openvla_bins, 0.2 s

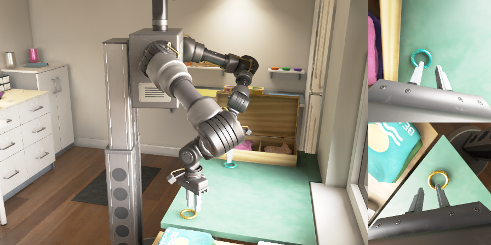R 35 300 1319, 3 94 34, -65 -24 72, 30. L 215 168 1729, 4 94 34, -25 34 -91, 30. Base. Camera 742, 1 -95 -31

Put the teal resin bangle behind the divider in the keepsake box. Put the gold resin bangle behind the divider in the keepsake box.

128 139 131 126 128 129 69 128 139 131 126 128 129 71 128 128 128
